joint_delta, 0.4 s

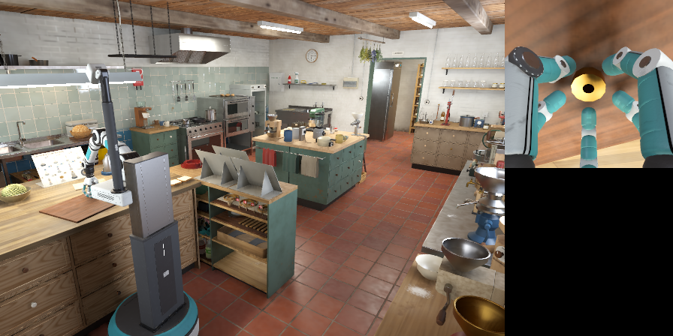R joints 12 64 71 0 45 -26, 698 -130 38, 0 0 -100, 97 24 0, 54, tips 0 -35 147, 33 -11 146, 21 28 146, -21 28 146, -33 -11 146. Torso joints 860. Base. Camera -1552 1273 975, 48 -83 -30, -86 -50 0

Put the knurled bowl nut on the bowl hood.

R500511494500495500499t500502500i499500500m499499500r501499500l501500500 B500500500
